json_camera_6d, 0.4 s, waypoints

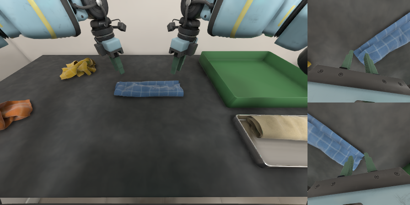R 98 -145 446, -13 66 74, 66 -50 56, 33. L -151 -145 448, 13 66 74, 66 50 -56, 33. Base. Head 0 49. Camera 312, 0 -66 -75
{"right": {"position": [0.098, -0.145, 0.446], "rotation": [-0.739, -0.559, 0.376, 0.662, -0.498, 0.560], "gripper": 0.033}, "left": {"position": [-0.151, -0.145, 0.448], "rotation": [0.741, -0.563, 0.365, 0.658, 0.502, -0.561], "gripper": 0.033}, "base": [0.000, 0.000, 0.000], "head": [0.002, 0.850]}

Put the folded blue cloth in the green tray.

{"right": {"position": [0.101, -0.132, 0.439], "rotation": [-0.520, -0.687, 0.508, 0.840, -0.304, 0.450], "gripper": 0.033}, "left": {"position": [-0.154, -0.134, 0.441], "rotation": [0.519, -0.691, 0.503, 0.842, 0.309, -0.443], "gripper": 0.033}, "base": [0.000, 0.000, 0.000], "head": [0.002, 0.847]}
